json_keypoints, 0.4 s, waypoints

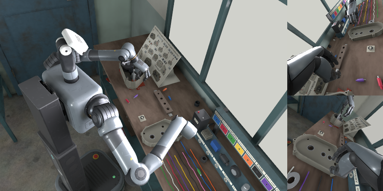R 420 -380 94, 2 2 -100, 53 85 3, 20, tips 17 29 123, 25 65 124, 6 65 124, -13 40 66. L 544 27 173, 2 -3 -100, -44 90 -3, 22, tips 17 -27 123, 25 -65 124, 6 -66 124, -13 -40 66. Base. Camera -293 -779 1303, 49 45 -75, 72 -69 5
{"right": {"points": [417.8, -382.5, 214.2, 409.1, -396.5, 93.7, 430.3, -362.6, 94.9], "thumb": [17.4, 28.5, 122.7], "index": [25.1, 64.7, 124.0], "middle": [5.6, 65.3, 123.5], "ring": [-13.1, 40.4, 66.0]}, "left": {"points": [541.6, 30.5, 292.8, 534.5, 45.8, 172.2, 552.9, 8.6, 173.5], "thumb": [17.4, -27.4, 122.7], "index": [25.2, -65.3, 124.1], "middle": [5.6, -65.7, 123.9], "ring": [-13.1, -40.3, 66.3]}, "base": [0.0, 0.0, 0.000]}

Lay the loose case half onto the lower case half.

{"right": {"points": [407.5, -381.2, 205.6, 398.9, -397.5, 85.0, 419.5, -358.8, 86.3], "thumb": [17.1, 26.6, 124.0], "index": [25.1, 67.0, 124.8], "middle": [5.6, 67.0, 124.4], "ring": [-13.1, 40.4, 66.6]}, "left": {"points": [474.3, -92.6, 248.7, 472.2, -74.1, 128.1, 477.0, -117.7, 129.3], "thumb": [17.2, -26.3, 123.7], "index": [25.2, -67.0, 124.9], "middle": [5.6, -66.7, 124.8], "ring": [-13.1, -40.4, 66.6]}}
